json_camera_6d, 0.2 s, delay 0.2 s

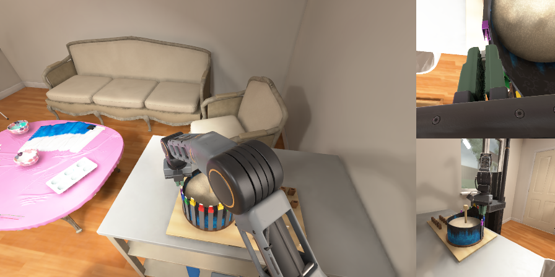R -108 161 734, -1 75 67, 99 -8 11, 5. Base. Camera 1574, 0 -75 -66
{"arm": {"position": [-0.108, 0.161, 0.734], "rotation": [-0.136, -0.660, 0.739, 0.991, -0.081, 0.109], "gripper": 0.005}, "base": [0.000, 0.000, 0.000]}

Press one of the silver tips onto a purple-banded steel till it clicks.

{"arm": {"position": [-0.108, 0.176, 0.746], "rotation": [-0.136, -0.660, 0.739, 0.991, -0.082, 0.109], "gripper": 0.000}, "base": [0.000, 0.000, 0.000]}
